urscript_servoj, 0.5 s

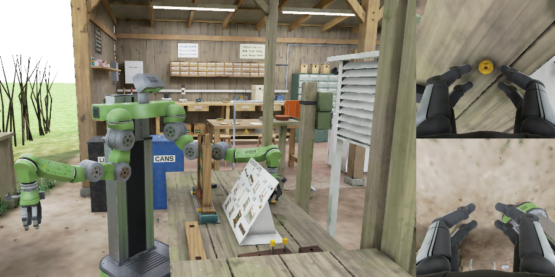R joints 83 7 84 22 118 151 -114, 140 -676 765, 1 0 -100, -85 53 -1, 34, tips 19 -25 147, 18 25 147, -18 24 146, -18 -25 147. L joints 14 50 33 17 136 125 -151, 672 339 725, 0 0 -100, -7 -100 0, 50, tips 18 33 147, 18 -33 146, -18 -33 146, -18 33 146. Torso joints 466. Base. Camera 1528 -1188 1364, -64 75 -18, 76 65 1
servoj([1.4565, 0.1301, 1.4708, 0.3876, 2.0567, 2.6414, -1.9891]) # right
rq_move(186) # right
set_thumb([0.019, -0.025, 0.147]) # right
set_index([0.018, 0.025, 0.147]) # right
set_middle([-0.018, 0.024, 0.146]) # right
set_ring([-0.018, -0.025, 0.147]) # right
servoj([0.2358, 0.8769, 0.5742, 0.2956, 2.3812, 2.1748, -2.6423]) # left
rq_move(154) # left
set_thumb([0.018, 0.033, 0.147]) # left
set_index([0.018, -0.033, 0.146]) # left
set_middle([-0.018, -0.033, 0.146]) # left
set_ring([-0.018, 0.033, 0.146]) # left
set_torso([0.466])
set_base([0.000, 0.000, 0.0000])

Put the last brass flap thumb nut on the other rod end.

set_middle([-0.018, 0.025, 0.146]) # right
set_ring([-0.018, -0.024, 0.147]) # right
servoj([0.2350, 0.8661, 0.5545, 0.3118, 2.3979, 2.1467, -2.6242]) # left
rq_move(158) # left
set_thumb([0.018, 0.030, 0.147]) # left
set_index([0.018, -0.031, 0.146]) # left
set_middle([-0.018, -0.031, 0.146]) # left
set_ring([-0.018, 0.030, 0.146]) # left
